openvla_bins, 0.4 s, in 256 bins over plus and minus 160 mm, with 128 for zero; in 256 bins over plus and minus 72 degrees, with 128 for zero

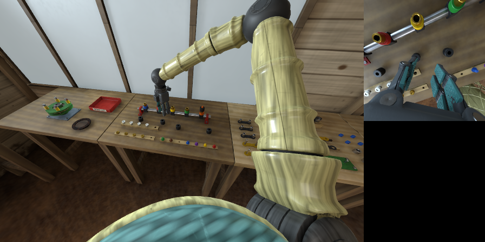R -119 -69 840, 1 73 68, 64 52 -56, 44. Head -22 43. Camera 666, 0 -73 -69

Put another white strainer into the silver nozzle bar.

66 157 134 128 108 110 101 128 128
